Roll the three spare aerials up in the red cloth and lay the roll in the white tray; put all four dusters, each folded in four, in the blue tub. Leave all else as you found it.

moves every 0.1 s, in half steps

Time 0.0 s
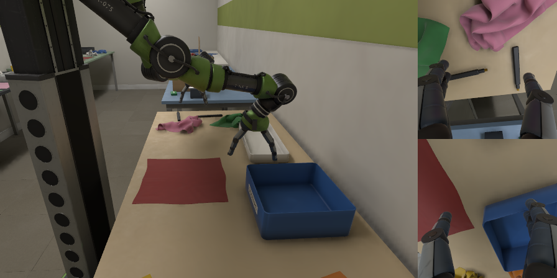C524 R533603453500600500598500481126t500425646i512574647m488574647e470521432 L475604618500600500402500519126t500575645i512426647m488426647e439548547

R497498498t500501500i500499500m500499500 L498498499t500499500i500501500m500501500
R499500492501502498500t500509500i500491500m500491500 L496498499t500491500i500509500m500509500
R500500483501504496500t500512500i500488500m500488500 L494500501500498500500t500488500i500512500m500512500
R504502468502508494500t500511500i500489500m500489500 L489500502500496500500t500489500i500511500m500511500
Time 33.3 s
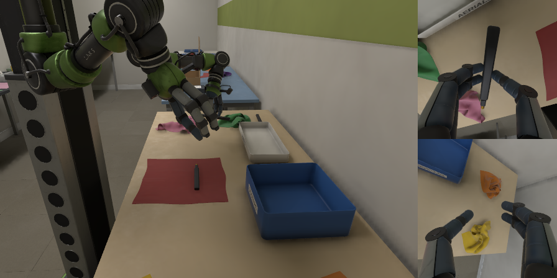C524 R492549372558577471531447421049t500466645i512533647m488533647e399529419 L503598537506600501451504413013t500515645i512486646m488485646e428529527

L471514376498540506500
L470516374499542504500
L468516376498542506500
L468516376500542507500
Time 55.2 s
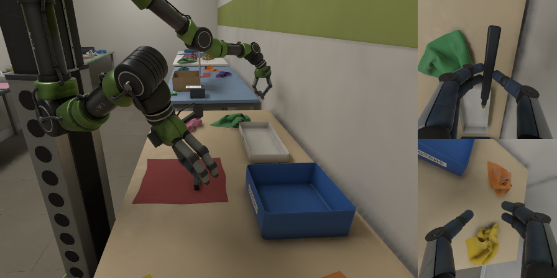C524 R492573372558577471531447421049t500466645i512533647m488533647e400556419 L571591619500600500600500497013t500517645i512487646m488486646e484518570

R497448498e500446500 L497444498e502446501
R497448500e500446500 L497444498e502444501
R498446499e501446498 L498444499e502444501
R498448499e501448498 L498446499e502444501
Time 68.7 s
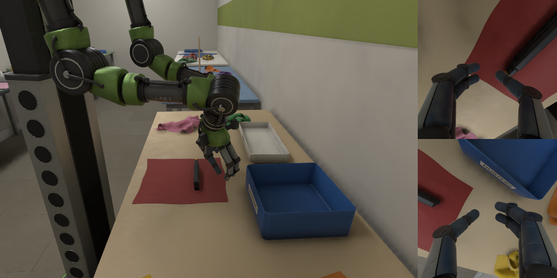C524 R506599415522598498566484426027t500477646i512521646m488521646e420527415 L499615486499600500417499444027t500523646i512478646m488479646e437528521

R479584592502486527500 L528504556501470498500
R487586573502488524500 L524512548501472498500
R499586552502490521500 L518522539501474498500
R507578530501494518500 L511534526500478500500
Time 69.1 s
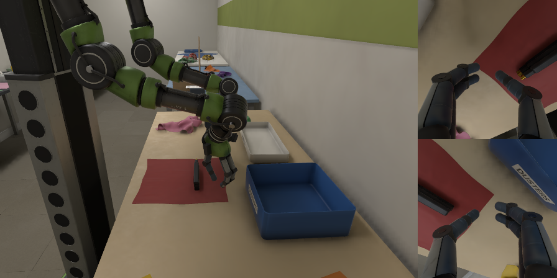C524 R504613427508600499572494431027t500477646i512521646m488521646e430525417 L503617493500600500427500431027t500523646i512478646m488479646e437528523

R508570519501496516500 L505540514500484500500
R506556509500496513500 L501536506500490500500
R501542506500498510500 L499528502501494498500
L497516500501496498500
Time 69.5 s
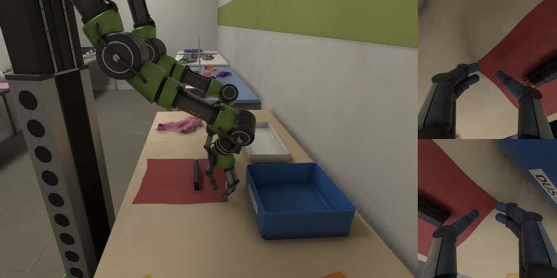C524 R505623429501600500573499432027t500477646i512521646m488521646e445519417 L503623495500600500432500427027t500523646i512478646m488479646e440527522

R496510502
L497502500
hold
hold
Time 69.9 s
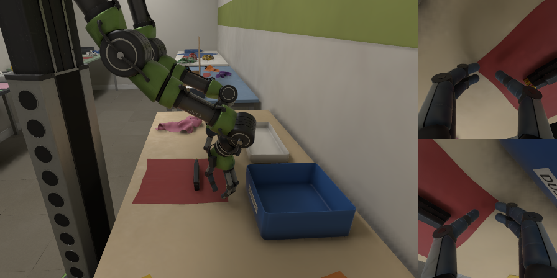C524 R505623429500600500573500432027t500477646i512521646m488521646e447518417 L503624495500600500432500426027t500523646i512478646m488479646e440527522

hold
hold
hold
R497496500 L498498499
hold
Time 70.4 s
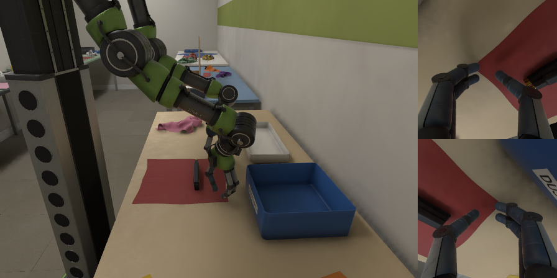C524 R505623429500600500573500432027t500477646i512521646m488521646e447518417 L503624495500600500432500426027t500523646i512478646m488479646e440527522

hold
hold
R499502502 L497500498
R498504503 L496504495
R496508505 L495508494
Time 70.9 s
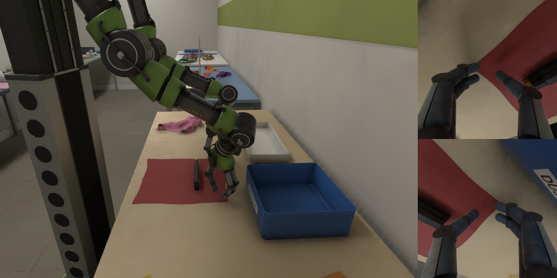C524 R505624429500600500573500432027t500477646i512521646m488521646e448517417 L503624494500600500432500426027t500523646i512478646m488479646e440527522

R494512505 L494510491
R494514505 L493512492
R495514504 L495512494
R496512502 L495510496
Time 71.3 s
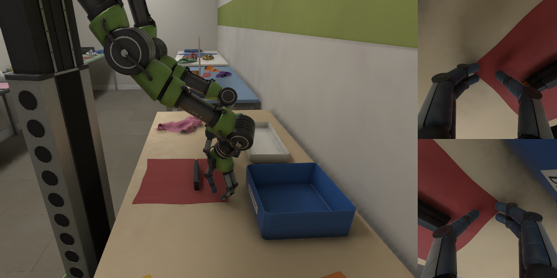C524 R505626430500600500573500432027t500477646i512521646m488521646e450516418 L502626493500600500432500426027t500523646i512478646m488479646e441527522

R497508500 L497508498
hold
hold
hold
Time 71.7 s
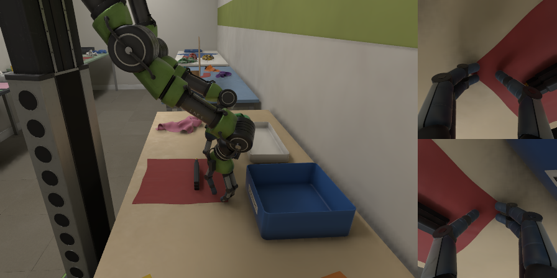C524 R505627430500600500573500432027t500477646i512521646m488521646e452515418 L502627493500600500432500426027t500523646i512478646m488479646e441527522

R497498500
hold
L500500500
hold
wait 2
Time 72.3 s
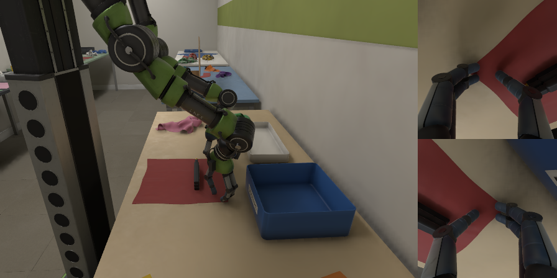C524 R505627430500600500573500432027t500477646i512521646m488521646e452515418 L503627493500600500432500426027t500523646i512478646m488479646e442527522

R497500500
L497502500
R497502500 L497504500
R498502499 L497504500
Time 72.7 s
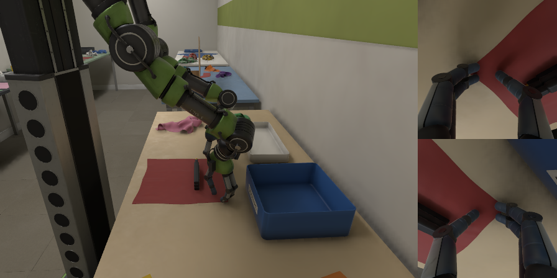C524 R505628430500600500573500432027t500477646i512521646m488521646e452515418 L502628493500600500432500426027t500523646i512478646m488479646e442527522

R498504499 L497504500
R496504499 L497506500
R496504499
hold
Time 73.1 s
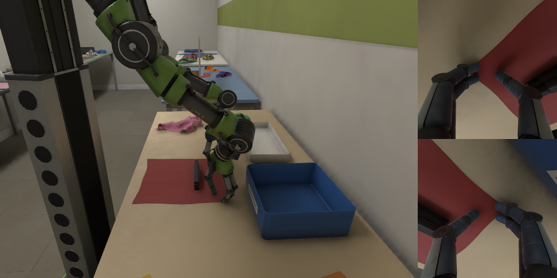C524 R505628430500600500574500432027t500477646i512521646m488521646e454513418 L502628493500600500432500426027t500523645i512478646m488479646e442527521

Lt500501500
Ri500501500m500501500 Lm500499501
Li500499501
L497504500
Lm500498501
Ri500501501m500501501
Rt500504500i500497501m500497501 Lt500497501i500503501m500503501
R494502501t500505500i500496500m500496500 L497504498t500496500i500504500m500504500
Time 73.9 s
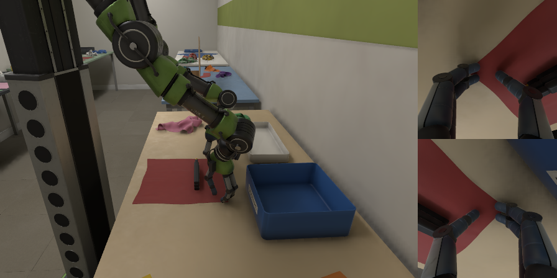C524 R505628430500600500573500432025t500478646i512521647m488521647e455513418 L503628493501600500432501426026t500522646i512480647m488480647e442527521

R493502502i500495500m500495500 L495504496t500495500i500505500m500505500
R490502503t500505500i500495500m500495500 L494504495t500494500i500505500m500505500
R490500503t500505500i500495500m500495500 L492502497i500505500m500505500
R489502504t500505500i500495500m500495500 L492502497t500495500i500505500m500504500
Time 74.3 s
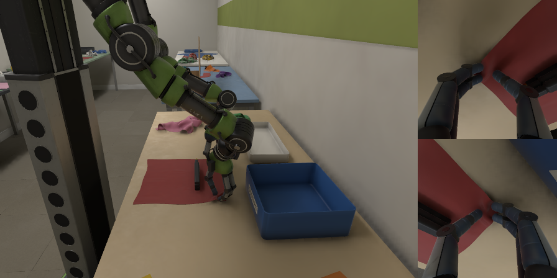C524 R504628431500600500573500432014t500483646i512515646m488515646e453514418 L502628492500600500432500426015t500518646i512485647m488486646e442527521

Rt500505500i500495500m500495500 L492502497t500494500i500505500m500505500
R492502504t500505500i500495500m500495500 L492504497t500494500i500505500m500505500
R492502504t500505500i500495500m500495500 L492504497t500494500i500505500
R491502506t500505500i500495500m500495500 L492504497t500494499i500505500m500505500
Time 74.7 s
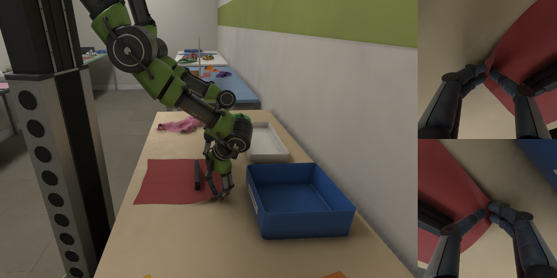C524 R503628432500600500573500432004t500488646i512509647m488509646e451515418 L501628491500600500432500426005t500513646i512491647m488490646e441527521

R492502504t500505500i500495500m500495500 L492504497t500494499i500505500m500505500
R493502502t500505500i500495500m500495500 Lt500494499i500505500m500505500
Rt500505500i500495500m500495500 Lt500494500i500505500m500505500
Rt500501500i500495500m500495500 Li500505500m500505500
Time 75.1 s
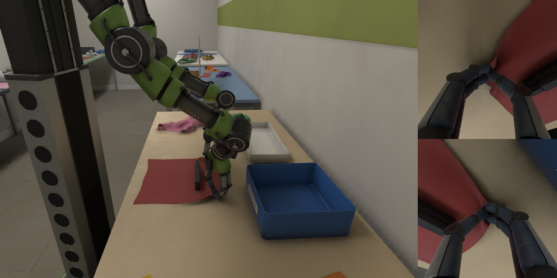C524 R503628432500600500573500432000t500492646i512504647m488504647e450516419 L501628490500600500432500426000t500509646i512496647m488496647e441527521

R496504499t500502499i500499499m500499499 Lt500498500i500502500m500503500
Rt500513494i500491496m500491496 Lt500488494i500509496m500509496
Rt500523487i500484491m500484491 Lt500477487i500518490m500516491
Rt500529482i500478488m500479488 Lt500470481i500523486m500521487
